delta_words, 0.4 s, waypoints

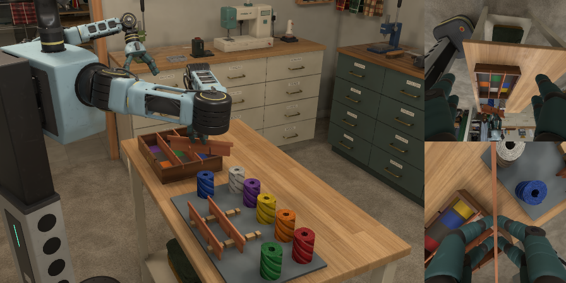R -45 586 1228, 0 100 0, -29 0 -96, 0, tips 19 -7 130, 19 8 130, -19 8 131, -19 -7 131. L -300 498 1676, 24 88 -41, 87 0 50, 112, tips 19 66 131, 19 -66 131, -19 -66 131, -19 66 131. Base. Camera 748, 0 44 90, 100 0 0

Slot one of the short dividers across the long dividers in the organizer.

R left 77 away 146 tipaway 1 ccw 32t500516492i500474484m500473483r500528483 L left 1 tipaway 0 B500500500
